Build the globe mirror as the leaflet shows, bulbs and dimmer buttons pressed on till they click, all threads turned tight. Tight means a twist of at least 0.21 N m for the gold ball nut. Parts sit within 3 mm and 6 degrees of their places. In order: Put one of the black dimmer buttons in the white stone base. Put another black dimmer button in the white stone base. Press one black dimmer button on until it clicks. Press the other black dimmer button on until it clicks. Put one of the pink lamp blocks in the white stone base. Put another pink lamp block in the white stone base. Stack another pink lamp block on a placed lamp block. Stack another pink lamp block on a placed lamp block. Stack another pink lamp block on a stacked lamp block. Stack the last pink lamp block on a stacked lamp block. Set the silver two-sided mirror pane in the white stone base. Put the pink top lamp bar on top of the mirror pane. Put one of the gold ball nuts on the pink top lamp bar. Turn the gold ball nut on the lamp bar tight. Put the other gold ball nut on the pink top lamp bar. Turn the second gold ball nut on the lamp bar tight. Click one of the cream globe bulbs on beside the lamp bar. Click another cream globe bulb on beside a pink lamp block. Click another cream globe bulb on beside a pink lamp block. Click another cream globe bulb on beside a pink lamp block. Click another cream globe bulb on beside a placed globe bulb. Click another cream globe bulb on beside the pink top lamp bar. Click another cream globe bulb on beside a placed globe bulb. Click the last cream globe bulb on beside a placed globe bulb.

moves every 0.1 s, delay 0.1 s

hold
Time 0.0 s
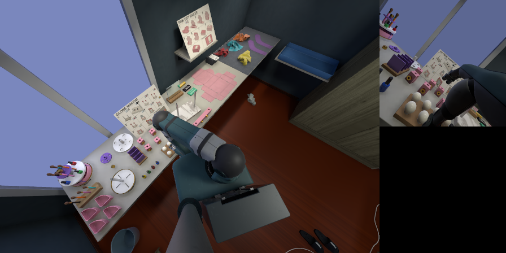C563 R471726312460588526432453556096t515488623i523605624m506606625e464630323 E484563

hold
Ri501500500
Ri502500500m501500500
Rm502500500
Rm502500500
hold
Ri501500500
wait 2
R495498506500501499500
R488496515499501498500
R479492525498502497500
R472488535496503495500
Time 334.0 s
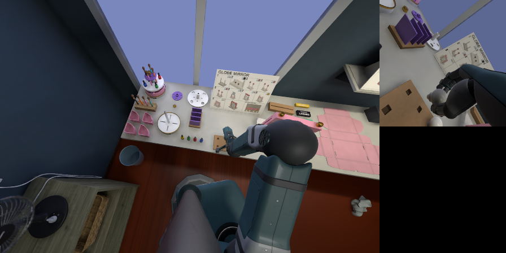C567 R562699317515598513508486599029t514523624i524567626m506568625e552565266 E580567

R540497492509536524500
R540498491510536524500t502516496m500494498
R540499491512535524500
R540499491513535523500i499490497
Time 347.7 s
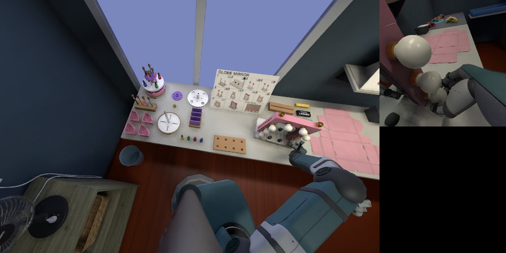C567 R673711308505566575593524473029t515523625i524567625m507567625e603599246 E580567

Rt503515496i498493498m500494498
R500500500t503517496i498492498m500493498
R499499497t503518496
R499500497i499491498
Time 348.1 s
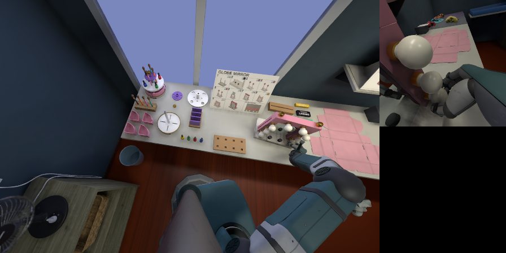C567 R673711308505566575593524473029t514523624i524567625m507567625e603598246 E580567

Rt503517496
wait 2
R500499498t501508498i499495499m500496499
Rt499500500i499500500m500499500
Rt500498500i500502500m500502500
Rt500496500i500504500m500504500
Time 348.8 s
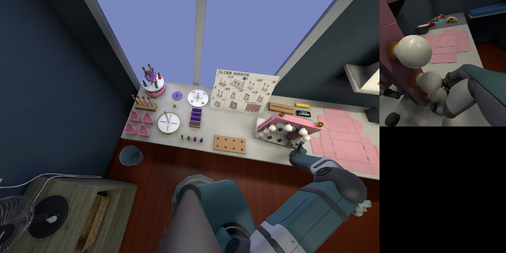C567 R673711307505566575593524473030t515523624i524568626m507568626e603598245 E580567

Rt500493499i500508499m500510499
Rt500495500m500508500
Rt500498500i500504500m499504500
hold
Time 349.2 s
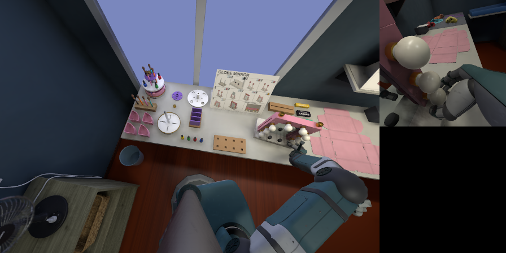C567 R673711307505566575593524473045t515516624i524576625m507577626e603598245 E580567

Rt500501500i499499500
hold
R499499498
R499497493500501500500
R498491484500502500500
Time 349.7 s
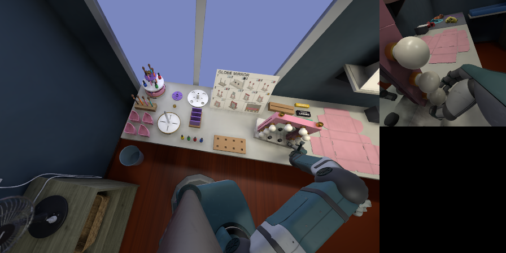C567 R673711306506566575593524472044t515517624i523576625m506576626e603598245 E580567

R496485472500503500500
R495480462500505500500
R497478456500506500500
R500477455500507500500
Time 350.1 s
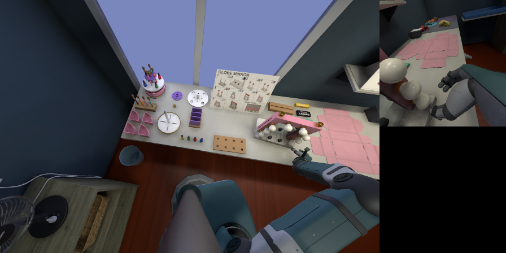C567 R672703293510566575591523467044t515517624i523576625m506576626e604588241 E580567

R501478456500507500500
R501481462500506500500
R500486472500505500500
R500492484
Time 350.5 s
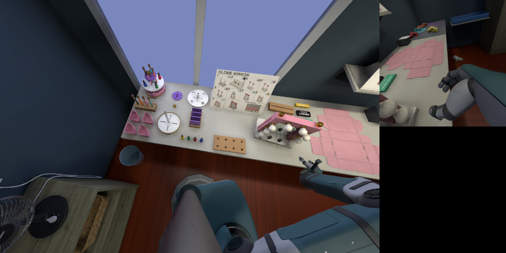C567 R672694274518565574587523458044t515517624i523576625m506576626e605575231 E580567

R500497494
hold
hold
hold
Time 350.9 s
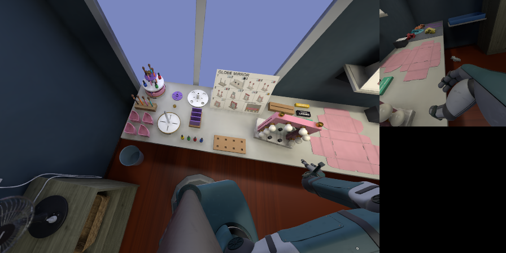C567 R672693273519566573587523457044t515517624i523576625m506576626e605574230 E580567

hold
hold
hold
hold
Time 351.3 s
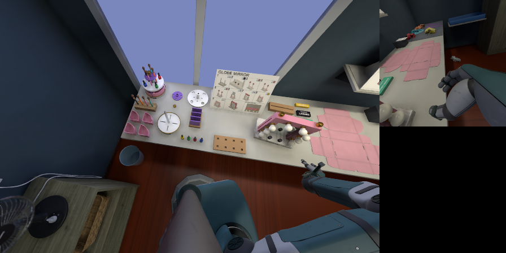C567 R672693273519566573587523457044t515517624i523576625m506576626e605574230 E580567

hold
